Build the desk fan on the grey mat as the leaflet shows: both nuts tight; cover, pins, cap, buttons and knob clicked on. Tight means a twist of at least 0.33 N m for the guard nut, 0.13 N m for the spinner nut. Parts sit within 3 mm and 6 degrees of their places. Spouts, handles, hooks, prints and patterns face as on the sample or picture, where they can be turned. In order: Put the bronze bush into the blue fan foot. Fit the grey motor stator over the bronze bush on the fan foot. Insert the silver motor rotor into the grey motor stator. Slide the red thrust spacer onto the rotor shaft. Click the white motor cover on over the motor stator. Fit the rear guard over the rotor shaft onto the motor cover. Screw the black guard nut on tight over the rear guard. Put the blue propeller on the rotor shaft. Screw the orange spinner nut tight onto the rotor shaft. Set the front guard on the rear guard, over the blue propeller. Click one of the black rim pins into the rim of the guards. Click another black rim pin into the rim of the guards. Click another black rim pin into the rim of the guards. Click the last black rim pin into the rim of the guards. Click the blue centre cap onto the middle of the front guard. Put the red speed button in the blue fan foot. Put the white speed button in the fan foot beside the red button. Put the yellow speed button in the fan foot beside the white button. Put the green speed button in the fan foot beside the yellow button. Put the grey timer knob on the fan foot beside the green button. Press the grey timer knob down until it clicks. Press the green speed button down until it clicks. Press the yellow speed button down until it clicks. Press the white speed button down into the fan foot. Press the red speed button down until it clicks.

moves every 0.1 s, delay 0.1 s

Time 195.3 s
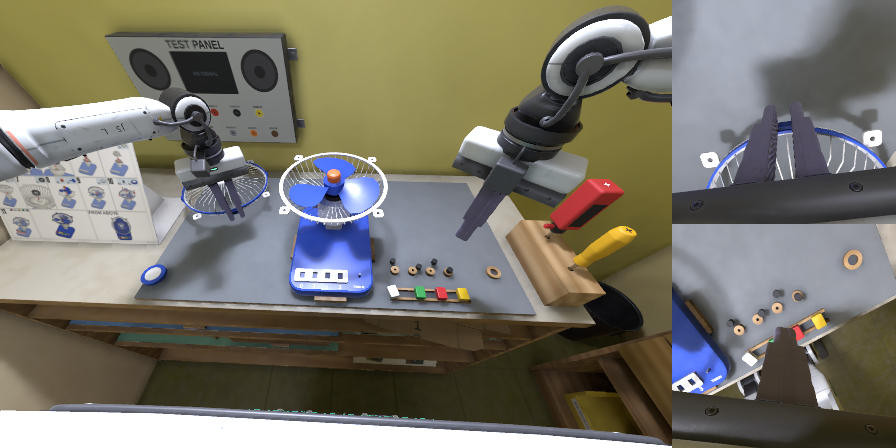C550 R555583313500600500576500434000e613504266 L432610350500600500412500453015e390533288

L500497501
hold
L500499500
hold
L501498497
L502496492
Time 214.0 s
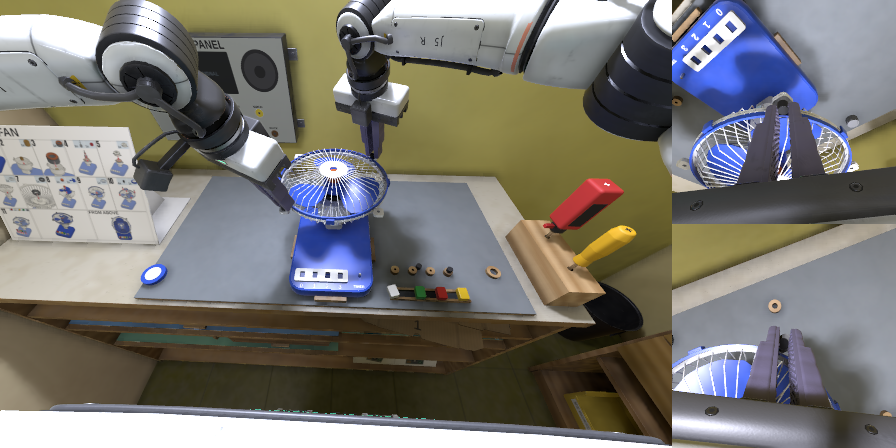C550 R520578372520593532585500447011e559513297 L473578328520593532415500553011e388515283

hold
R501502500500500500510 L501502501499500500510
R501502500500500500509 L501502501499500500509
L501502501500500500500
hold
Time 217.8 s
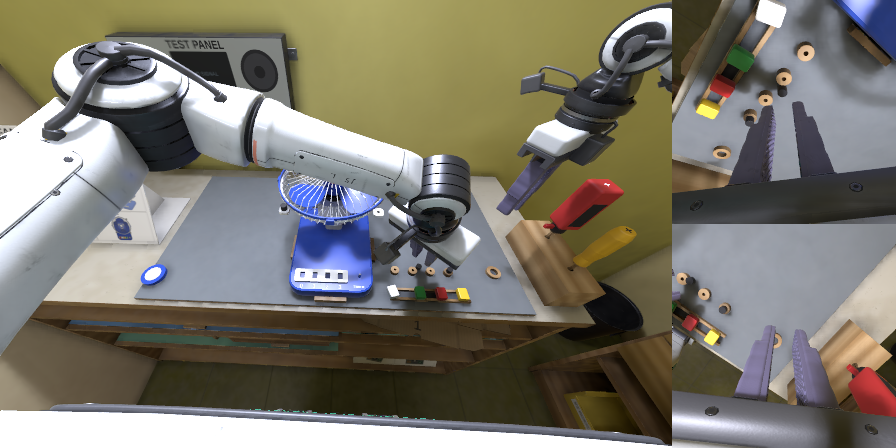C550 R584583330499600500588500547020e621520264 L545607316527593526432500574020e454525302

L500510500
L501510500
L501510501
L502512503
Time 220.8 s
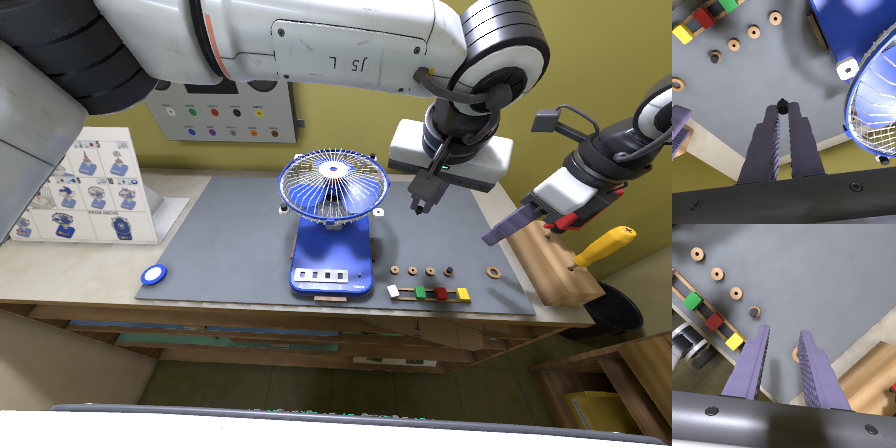C550 R573593315485597520579500561032e632530243 L535574327513593535406500535011e450506297

R485523486508493507500 L472477522500482500500
R489522492505496504500 L471481523500482500500
R492519498502498502500 L469484524500482501500
R495514501 L468488524500483501500
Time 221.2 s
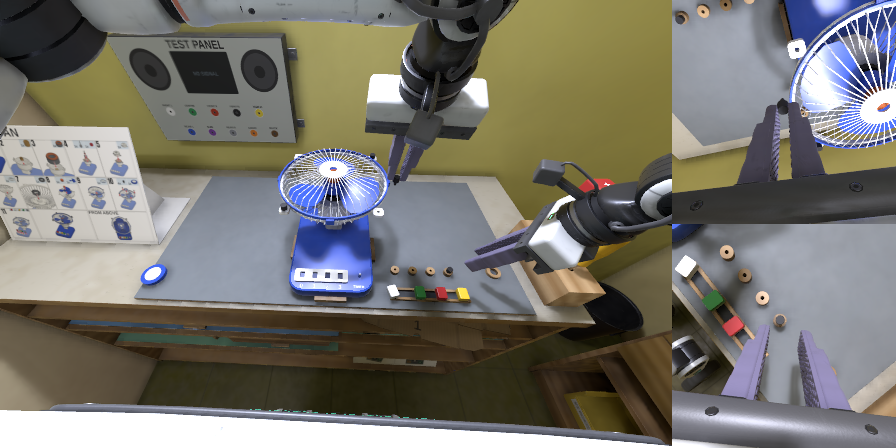C550 R567603310476593528574499567032e634535237 L522564337503593537400500508011e446502296

R498509501 L467490525500483500500
R499504501 L467492525501482500500
L467494525501482500500
L467497525500482500500
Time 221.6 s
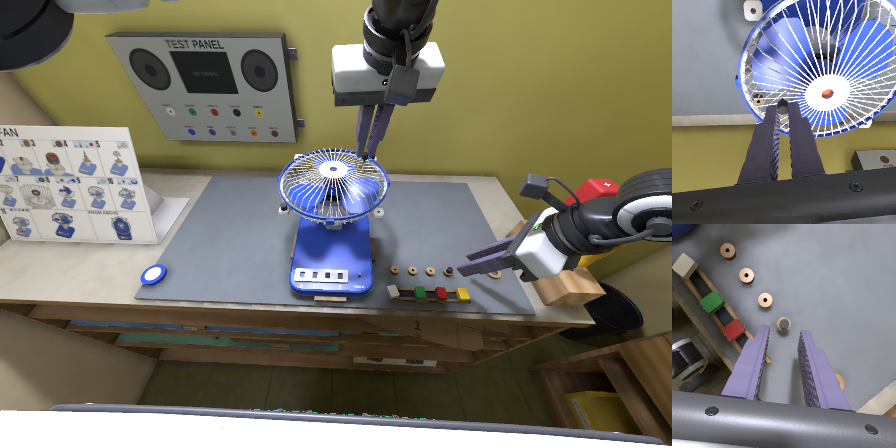C550 R566606311475593527573500568032e634535238 L507560348493593537402500481011e442501296

L466499525500483501500
L467501525500483501500
L467503524500482500500
L467506524501482500500
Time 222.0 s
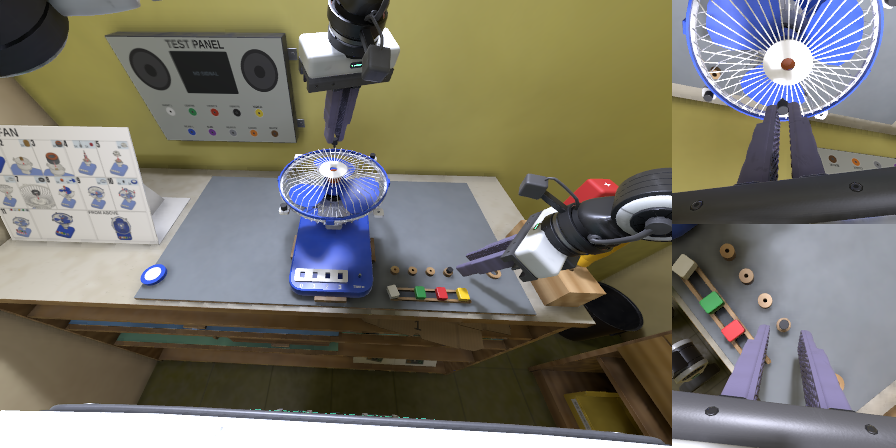C550 R566606311475593527573500568032e634535238 L492560359483593533410500455011e440503297

L466509525501483501500
L468512524500486500500
L471516522500490500500
L478518517501494500500
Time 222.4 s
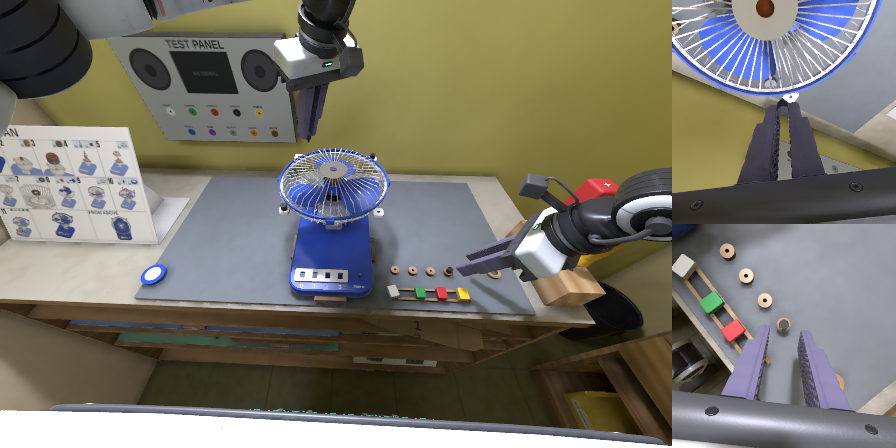C550 R566606311475593527573500568032e634535238 L478564369476593528424500435011e439508299

L487519511501497500500
L494515505
L498510502
L500504500
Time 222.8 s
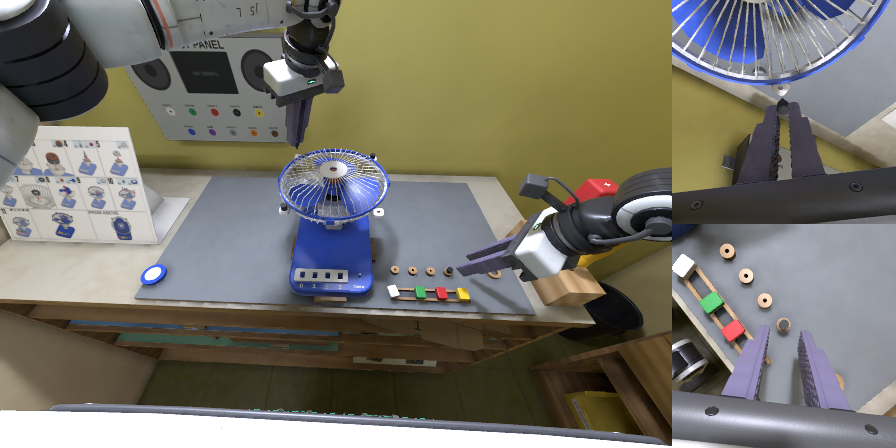C550 R566606311475593527573500568032e634535238 L472572373475593528426500432011e438512300

hold
hold
R498504502
R496508504
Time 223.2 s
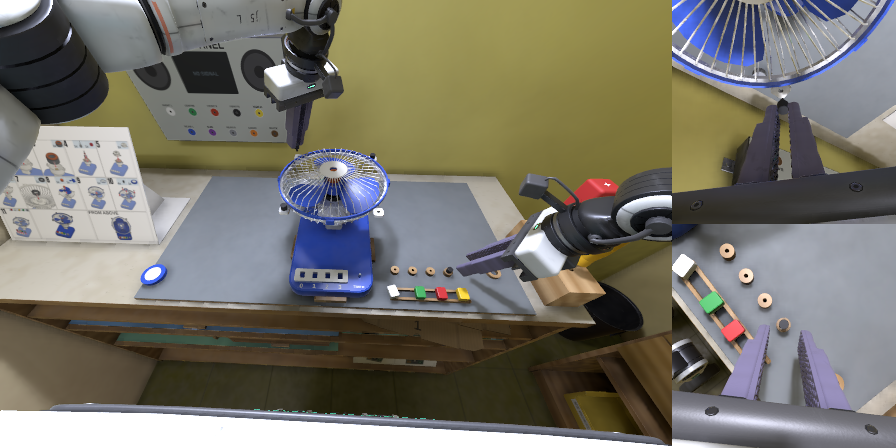C550 R566606311475593527573500568032e634535238 L472572373475593528426500432011e438512300

R494514506
R492518508e496497516
R493518507
R495515506
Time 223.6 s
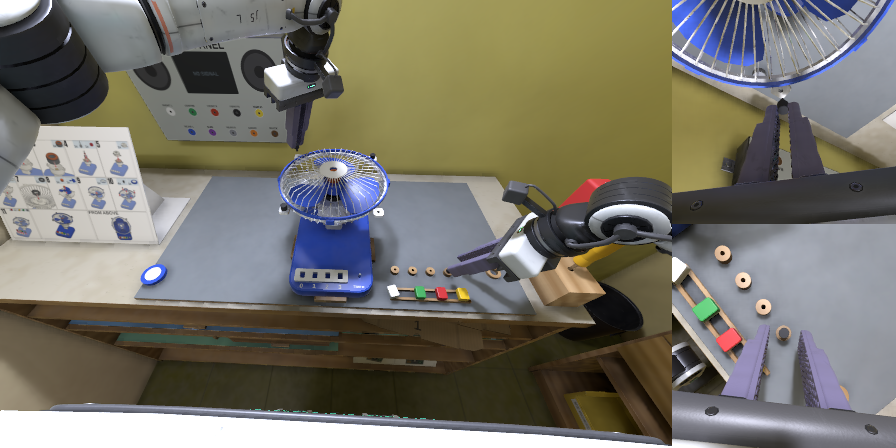C550 R563613314475593527573500568032e632535245 L473572373475593528426500432011e438512300

R497511503
R499506502
R499503501
hold
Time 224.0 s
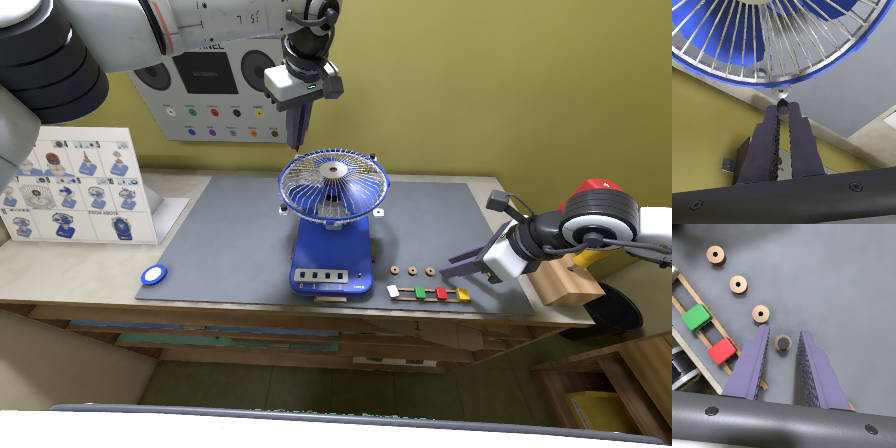C550 R562617315475593527573500568032e632535247 L473572373475593528426500432011e438512300

hold
hold
R501500500500500500468
hold
R500500500
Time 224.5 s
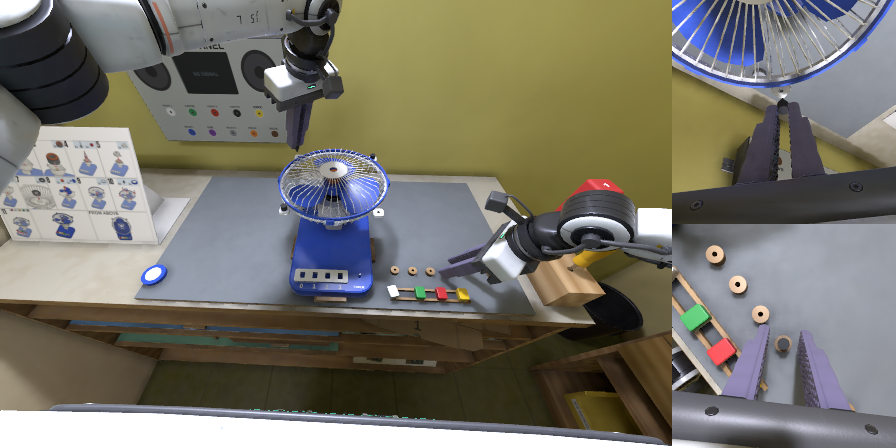C550 R562618315475593527573500568032e632536247 L473572373475593528426500432011e438512300

hold
hold
hold
R500497500
R500491500
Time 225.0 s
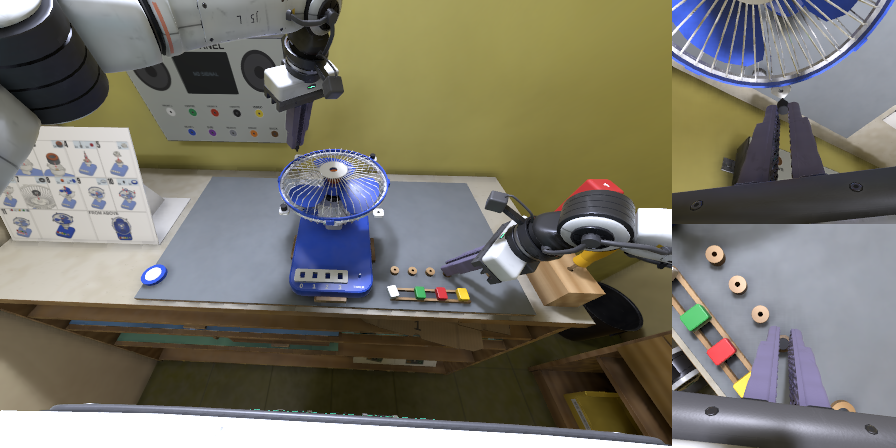C550 R562617315475593527573500568010e632535247 L473572373475593528426500432011e438512300

R497481501
R492470502
R484463504
R475462505
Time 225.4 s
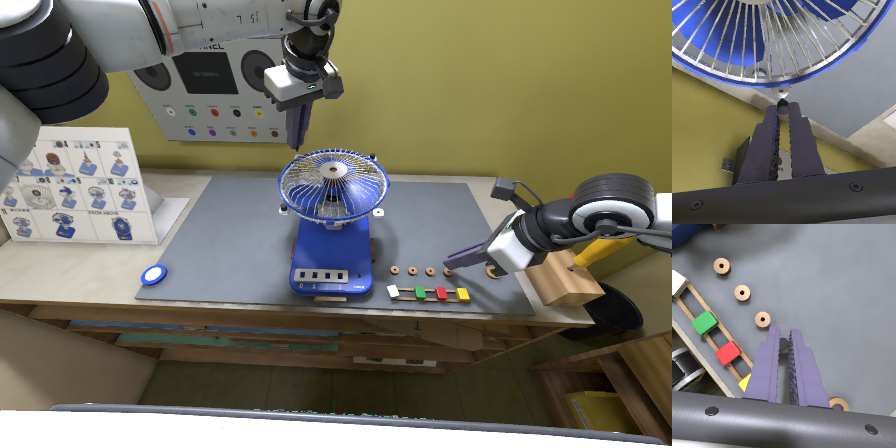C550 R559607316475593528573500568010e631532248 L473572373475593528426500432011e438512300

R469463507e487480527
R467464508e484478529
R466465509e481478529
R464466508e479477528
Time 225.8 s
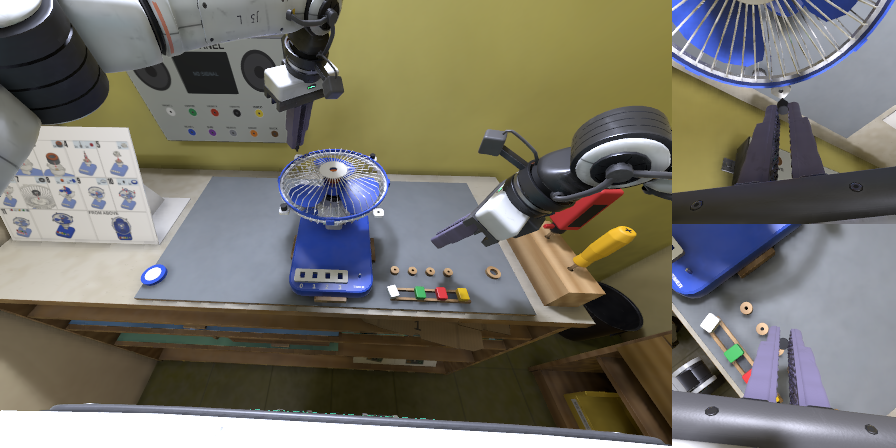C550 R546591319475593527573500568010e624523261 L473572373475593528426500432011e438512300

R464467509
R463468509
R463472509
R464476509
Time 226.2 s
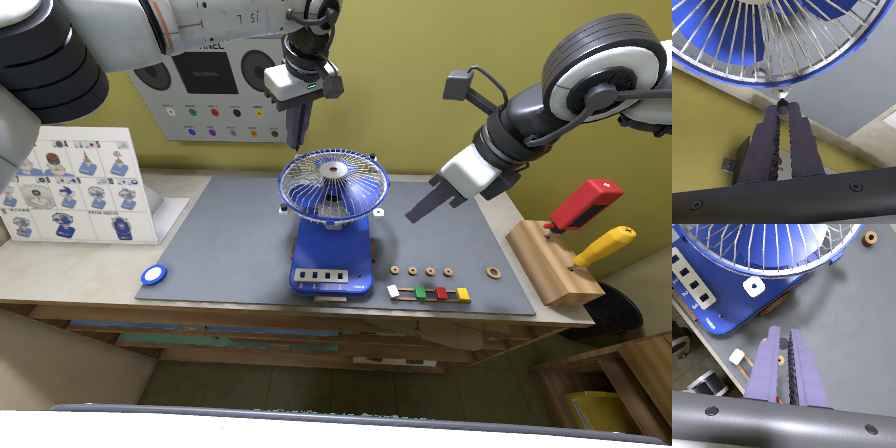C550 R530576323475593527573500568010e612514273 L473572373475593528426500432011e438512300

R469484507
R476495506
R485504504
R494508502
